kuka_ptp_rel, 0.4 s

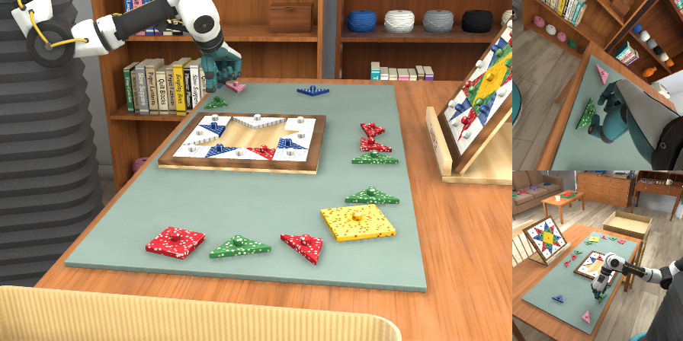R joints 16 1 96 33 -90 -54, 475 -146 41, 0 0 -100, 50 87 0, 10, tips 18 29 107, 18 65 107, 6 43 74, -10 40 66, -21 39 60. Torso joints 361. Base. Camera 332 -1500 414, 15 91 -39, 98 -18 -3

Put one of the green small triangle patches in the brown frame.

PTP_REL {A1 -0.39, A2 0.16, A3 -3.41, A4 0.33, A5 3.06, A6 -1.98}
GRIP(10.6)
